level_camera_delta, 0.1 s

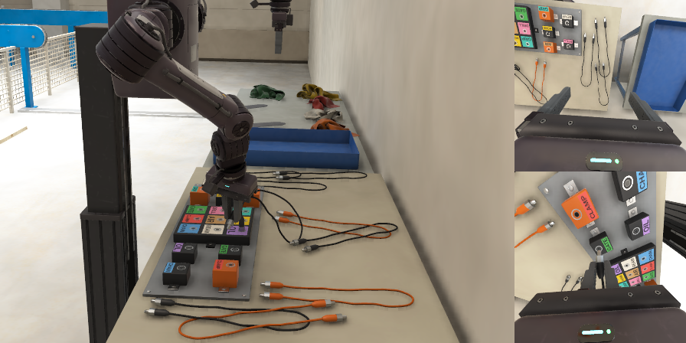R -48 530 1313, 2 94 34, -91 -12 39, 14. L 77 216 2049, 0 100 0, 6 0 100, 110. Base. Camera 670, 1 31 95, 100 -2 0

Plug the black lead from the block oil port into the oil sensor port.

R464498509528498486486 L500500500500500500500 B500500500
